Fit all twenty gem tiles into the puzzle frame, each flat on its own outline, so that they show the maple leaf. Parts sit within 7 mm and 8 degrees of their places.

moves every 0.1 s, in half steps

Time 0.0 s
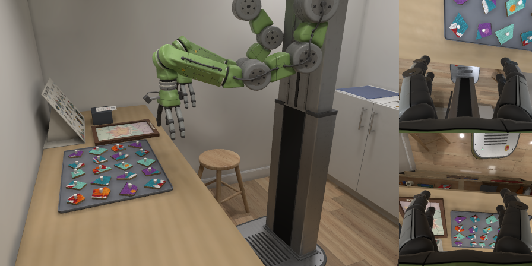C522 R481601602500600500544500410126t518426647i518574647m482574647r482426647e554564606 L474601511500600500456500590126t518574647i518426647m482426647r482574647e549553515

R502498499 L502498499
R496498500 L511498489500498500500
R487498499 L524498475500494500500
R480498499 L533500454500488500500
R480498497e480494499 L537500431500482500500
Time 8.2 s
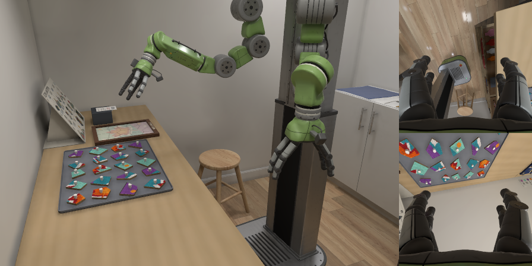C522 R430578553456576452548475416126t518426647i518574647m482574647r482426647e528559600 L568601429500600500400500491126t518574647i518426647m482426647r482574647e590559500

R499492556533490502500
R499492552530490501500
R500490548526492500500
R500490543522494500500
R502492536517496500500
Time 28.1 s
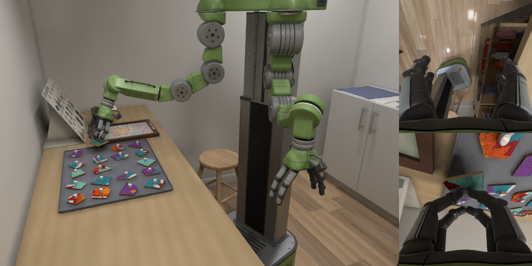C522 R380633574463587466567500426008t518489647i518512647m482508644r482493644e479588606 L573628444500600500406500466126t518574647i518426647m482426647r482574647e577586518

R503490561500562500500
R502490564501564502500
R502490564501566502500
R500490565500568500500
R498492565502568499500
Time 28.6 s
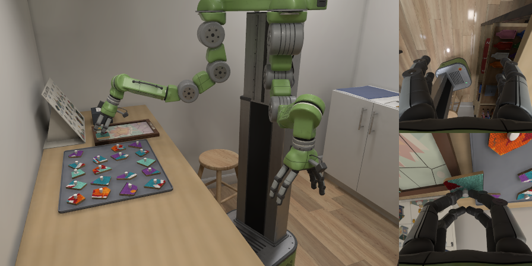C522 R380631591450586492515499401008t518489647i518512647m482508644r482493644e487590607 L573628444500600500406500466126t518574647i518426647m482426647r482574647e577586518

R494492565502568499500
R491494564500568500500
R487496564500568500500
R485502564502568499500
R481504566503566501500
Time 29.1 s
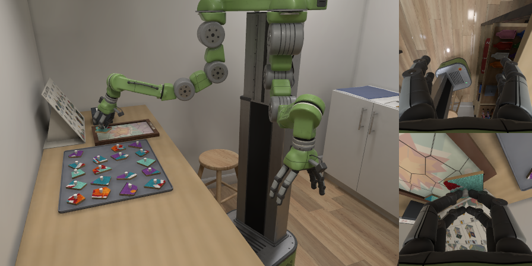C522 R377630609456587523455500411008t518489647i518512647m482508644r482493644e481587606 L573628444500600500406500466126t518574647i518426647m482426647r482574647e577586518

R481506564501566502500
R481504564500568500500
R482502561500568500500
R485498558500564500500
R488498555501560502500
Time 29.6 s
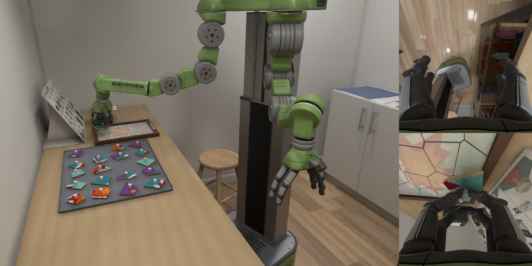C522 R373632626476587544413501452008t518489647i518512647m482508644r482493644e464579606 L572628444500600500406500466126t518574647i518426647m482426647r482574647e577586518

R491502547501552502500
R493512537500542500500
R497524520500524500500
R499528509
R503520503
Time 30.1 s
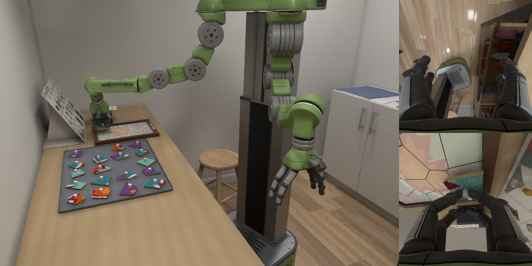C522 R371636634491586550402501480008t518489647i518512647m482508644r482493644e454573608 L572628444500600500406500466126t518574647i518426647m482426647r482574647e577586518

hold
hold
R502498499
hold
R501502497
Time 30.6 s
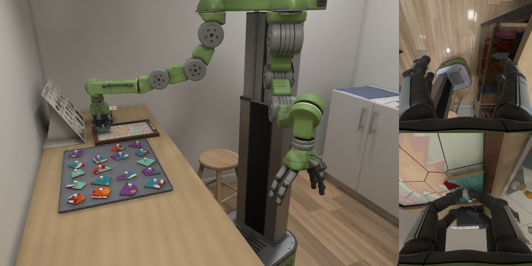C522 R371637634490586550402500480008t518489647i518512647m482508644r482493644e454573608 L573628444500600500406500466126t518574647i518426647m482426647r482574647e577586518

R503504497
R503506497
R502506499
R502508499
R501508502
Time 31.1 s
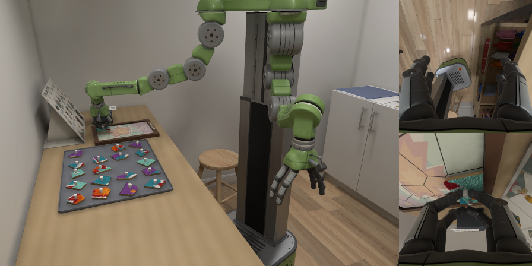C522 R371639634490586550402500480008t518489647i518512647m482508644r482493644e454574608 L573628444500600500406500466126t518574647i518426647m482426647r482574647e577586518

R499508503
R499504503
R498502501
Rt500504499i500494498
Rt500501500i500498500m500499500r500501500
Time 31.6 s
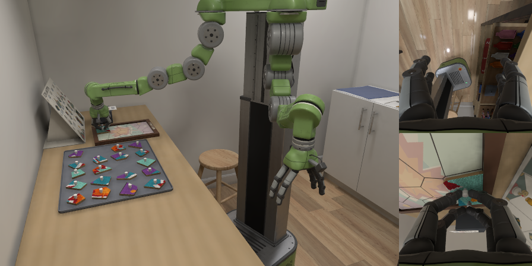C522 R370641634490586550402500480008t518488647i518512647m482508644r482493644e452573608 L572628444500600500406500466126t518574647i518426647m482426647r482574647e577586518

R503500501t500499500i500501500m500501500r500499500
Ri500501500m500502500r500498500
Rt500498499i500502499m500503500r500497500
Rt500498500i500503500m500503500r500497500
Rt500497500i500504500m500503500r500496500
